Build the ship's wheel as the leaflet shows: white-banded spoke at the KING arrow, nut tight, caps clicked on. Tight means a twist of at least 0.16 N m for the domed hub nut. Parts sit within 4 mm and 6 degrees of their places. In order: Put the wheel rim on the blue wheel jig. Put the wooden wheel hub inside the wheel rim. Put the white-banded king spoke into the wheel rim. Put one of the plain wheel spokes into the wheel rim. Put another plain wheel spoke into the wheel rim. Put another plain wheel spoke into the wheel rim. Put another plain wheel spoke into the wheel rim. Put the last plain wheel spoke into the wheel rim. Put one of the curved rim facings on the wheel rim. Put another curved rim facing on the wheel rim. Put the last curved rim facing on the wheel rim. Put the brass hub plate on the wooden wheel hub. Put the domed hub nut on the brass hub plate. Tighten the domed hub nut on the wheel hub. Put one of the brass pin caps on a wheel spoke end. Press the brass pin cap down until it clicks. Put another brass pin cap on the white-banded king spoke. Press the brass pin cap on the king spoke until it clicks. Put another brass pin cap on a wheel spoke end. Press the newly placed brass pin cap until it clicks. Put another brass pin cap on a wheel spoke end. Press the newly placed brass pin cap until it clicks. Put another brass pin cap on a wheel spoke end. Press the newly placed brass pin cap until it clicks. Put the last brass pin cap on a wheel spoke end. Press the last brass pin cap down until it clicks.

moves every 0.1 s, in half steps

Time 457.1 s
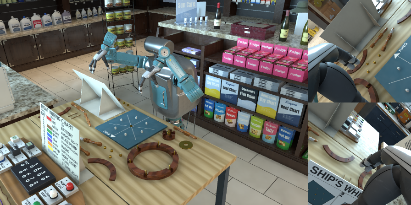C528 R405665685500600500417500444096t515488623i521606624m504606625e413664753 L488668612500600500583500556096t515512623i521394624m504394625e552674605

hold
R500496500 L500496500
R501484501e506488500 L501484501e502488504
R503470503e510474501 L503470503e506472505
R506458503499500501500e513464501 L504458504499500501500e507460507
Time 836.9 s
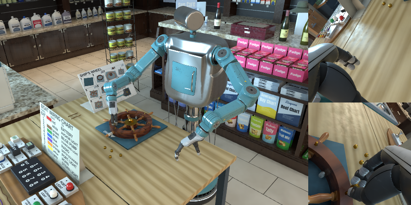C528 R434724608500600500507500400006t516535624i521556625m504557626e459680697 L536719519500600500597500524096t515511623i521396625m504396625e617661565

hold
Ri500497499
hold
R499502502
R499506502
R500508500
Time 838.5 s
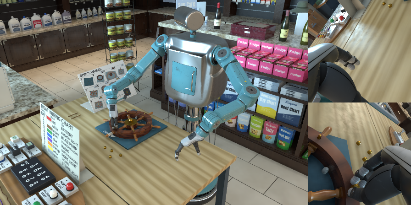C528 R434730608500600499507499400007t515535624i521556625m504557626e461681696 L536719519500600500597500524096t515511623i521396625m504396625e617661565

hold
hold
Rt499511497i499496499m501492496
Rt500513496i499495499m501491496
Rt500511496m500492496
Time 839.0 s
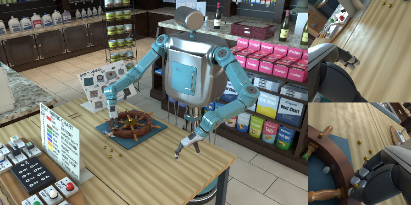C528 R434731608500600500507500400007t515536624i521556625m504558626e461681696 L536719519500600500597500524096t515511623i521396625m504396625e617661565

R499502502t500505499i500498499m500497499
Rt500499500i500500499m500501500
Rt500498500i500501499
Rt500498500i500502500m500502500
Rt500498500i500503500m500502500
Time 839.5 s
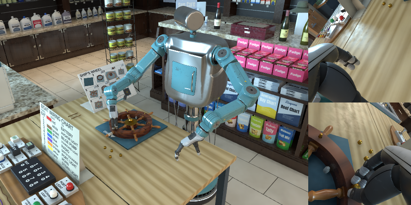C528 R434731609500600500507500400010t515533624i521558625m504560626e461681696 L536719519500600500597500524096t515511623i521396625m504396625e617661565

Rt500496500i500505500m500505500
Rt500491500i500512500m500512499
Rm501512499
Ri500506500
Rm500501500
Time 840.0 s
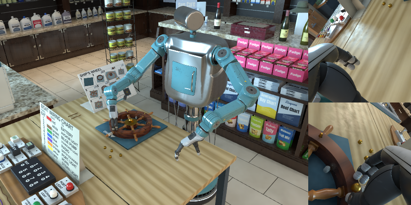C528 R434731609500600500507500400031t515525624i521570625m504572625e461681696 L536719519500600500597500524096t515511623i521396625m504396625e617661565

Rm500498500
Rm500497500
hold
R501498498
R500496500
R500494500
R500488500
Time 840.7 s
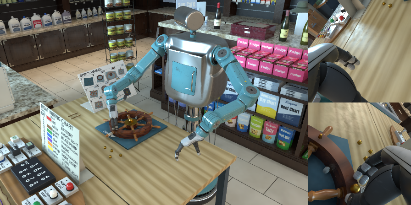C528 R434730609501600500507500400031t515524624i521569625m504569625e461681696 L536719519500600500597500524096t515511623i521396625m504396625e617661565

R500482500
R499480491
R498482480
R498490474
R499500477499500502500
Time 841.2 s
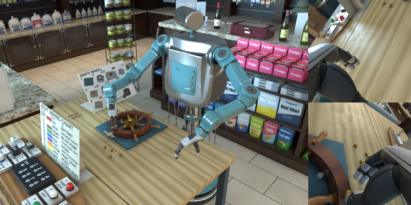C528 R434726605501600500507500400031t515524624i521569625m504569625e460679693 L536719519500600500597500524096t515511623i521396625m504396625e617661565

R499508483
R500512494
R501512498
R500514500
R500516500
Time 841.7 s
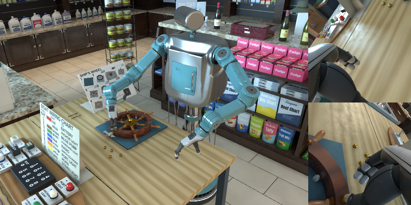C528 R433728603499600500507500400032t515523624i521569625m504569625e461678690 L536718519500600500597500524096t515511623i521396625m504396625e617661565

R500518500t500501500
R499518502t500502500
R499520502
Rt500503500
hold
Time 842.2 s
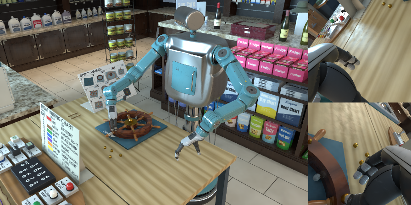C528 R433729603499600500507500400032t515523624i521569625m504569625e461678690 L536718519500600500597500524096t515511623i521396625m504396625e617661565

R499506502t501504500
R501494503
R500482500
R500476500
R500482500t500499500
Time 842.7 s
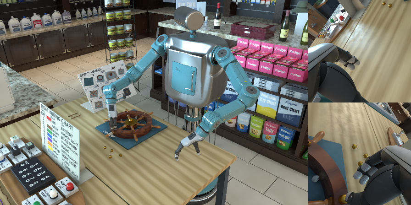C528 R433726603500600500507500400029t516526624i521569625m504569625e460678691 L536719519500600500597500524096t515511623i521396625m504396625e617661565

hold
hold
R500478500t500498500i500501500m500501500
R500452500
R500422500
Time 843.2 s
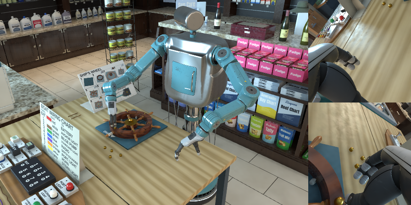C528 R433720603499600500507500400032t515524624i521570625m504570625e459677691 L536719519500600500597500524096t515511623i521396625m504396625e617661565

R500404500
R500392500
R500390500
R500390500
R499390502501502498500
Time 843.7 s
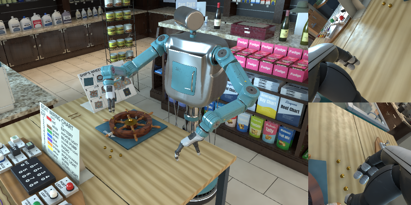C528 R433692603499600500507500400032t515523624i521570625m504570625e453667690 L536719519500600500597500524096t515511623i521396625m504396625e617661565

R498394518501508498500
R498404537502516501500
R497430568504526499500
R493460592507534498500
R493484605507540498500
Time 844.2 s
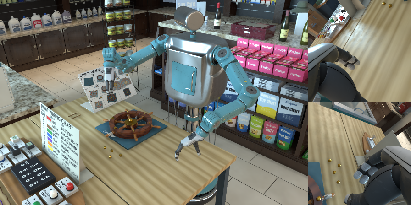C528 R433671617500600502489502401032t515523624i521570625m504570625e448662697 L536719519500600500597500524096t515511623i521396625m504396625e617661565

R494496609507542498500
R494502611507544498500
R494502611508544496500
R494502611508544496500e493486601
R494502611508542496500e492464615
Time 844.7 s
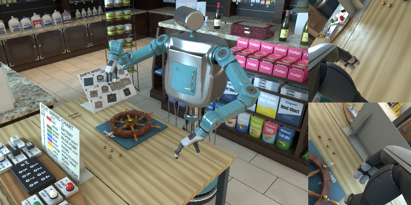C528 R431670646503600506451507413032t515523624i521570625m504570625e446664721 L536719519500600500597500524096t515511623i521396625m504396625e617661565

R494502611506542496500e501454616
R494502611506544494500
R492502611506544494500
R492502611506542494500
R489500606504540493500e536458596
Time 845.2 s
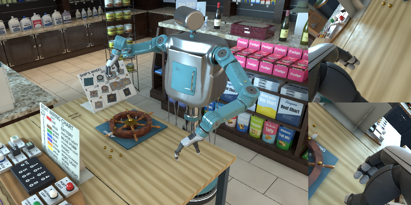C528 R430671675511599508422514439032t515523624i521570625m504570625e450653751 L536719519500600500597500524096t515511623i521396625m504396625e617661565

R487498599504540495500e538478571
R478500596504544495500
R466502600504550493500e537516541
R452504602505554491500e532506538
R442502601503556490500e526494531
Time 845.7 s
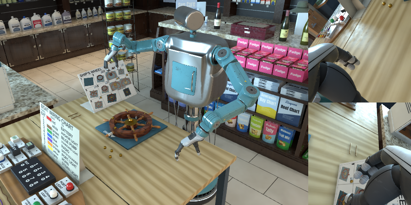C528 R424671699519598505406519472032t515523624i521570625m504570625e460652766 L536719519500600500597500524096t515511623i521396625m504396625e617661565

R435500597503556490500e517486524
R434502594502558492500e512486516
R434502594502558492500e506484513
R433502596501558492500e500482506
R433504596499558491500e499484504
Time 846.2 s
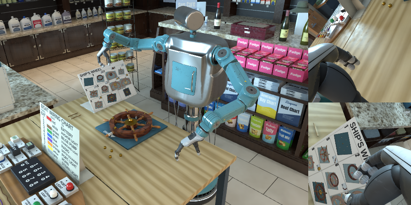C528 R406670725527596492408528526032t515523624i521570625m504570625e462648770 L536719519500600500597500524096t515511623i521396625m504396625e617661565

R433504596498558493500
R440504590497554495500
R446504581497550495500
R458504564499538496500
R471504543499526497500
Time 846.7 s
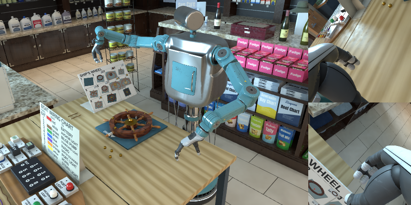C528 R391670746525594477430534563032t515523624i521570625m504570625e460641769 L536719519500600500597500524096t515511623i521396625m504396625e617661565

R484504524500514500500
hold
hold
hold
R508516496
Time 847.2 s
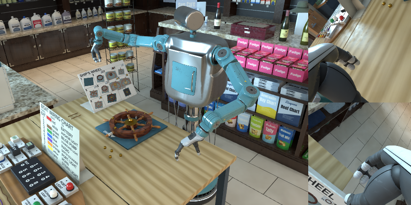C528 R389671749524594475434534567032t515523624i521570625m504570625e459640769 L536719519500600500597500524096t515511623i521396625m504396625e617661565

R516532490501498498500
R521542488
R519546485499498497500
R520546483498498499500
R518546483
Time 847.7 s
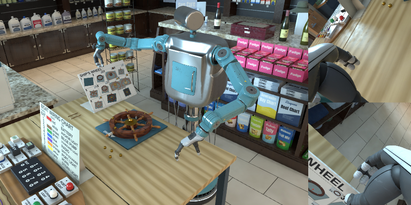C528 R394681746525594475433535566032t515523624i521570625m504570625e462649770 L536719519500600500597500524096t515511623i521396625m504396625e617661565

R515538486e513518506
R512530489
R506516494
hold
hold
Rt500503500i500499500m500498500
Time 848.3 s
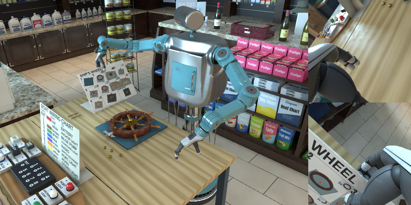C528 R397687743525594475433535566032t515523624i521570625m504570625e465652771 L536719519500600500597500524096t515511623i521396625m504396625e617661565

Rt500506500i500496500m500496500
Rm500496500
Rt500505500i500496500m500496500
Rt500504500i500496500m500496500
Rt500504500i500496500m500496500
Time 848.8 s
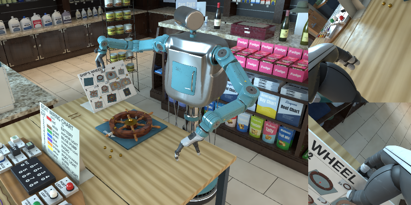C528 R397687743525593475433535566019t516531625i521564625m504564625e465652771 L536719519500600500597500524096t515511623i521396625m504396625e617661565

Rt500504500i500496500m500496500
Rt500504500i500496500m500496500
Rt500504500i500496500m500496500
Rt499505500i500496500m500496500
Rt499505500i500496500m500495500
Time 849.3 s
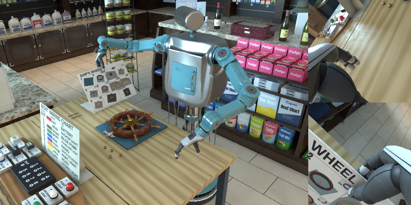C528 R397687743525593475433535566006t515537625i521558625m504558625e465652771 L536719519500600500597500524096t515511623i521396625m504396625e617661565

Rt500505500i500496500m500495500
Rt500500499i500496500m500495500
Rt500499499i500495500m500495500
Ri500495500m499500500
Rt501509497i499496498m500498498
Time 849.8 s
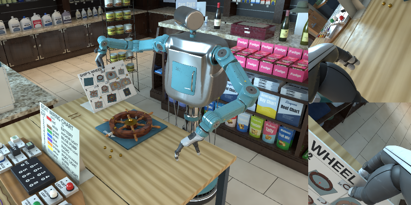C528 R396687743525594475433535566002t515537624i521553626m504553626e465652771 L536719519500600500597500524096t515511623i521396625m504396625e617661565

Rt503525491i499488494m500494496
Rt505536481i498480488m501488493
Rt505537479i498477487m501487493
R500500500m501486493
R506496496t505535480
R513490487i498476487
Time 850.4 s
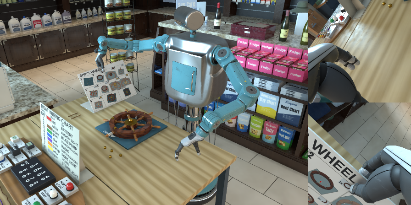C528 R397687743525594475433535566000t515542623i521553625m504553625e465652771 L536719519500600500597500524096t515511623i521396625m504396625e617661565

R519484481m501486492
R522482478
R522480478e502488507
R521474480e501480509
R515462486
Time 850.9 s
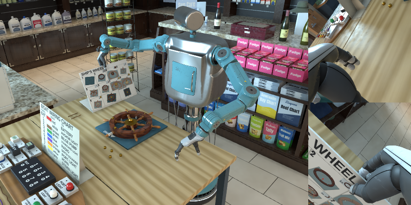C528 R402683737525594475433535566000t515541623i521553625m503553625e465651772 L536719519500600500597500524096t515511623i521396625m504396625e617661565

R507448492500500500500
R501438496
R500432500
R499440502e488460498
R500454500e493460502
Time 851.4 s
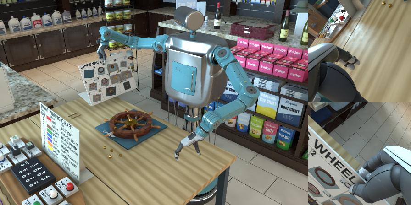C528 R403668737525594475433535566000t515541623i521553625m503552625e462644771 L536719519500600500597500524096t515511623i521396625m504396625e617661565

R500470500e494468500
hold
hold
hold
R496498494500490500500
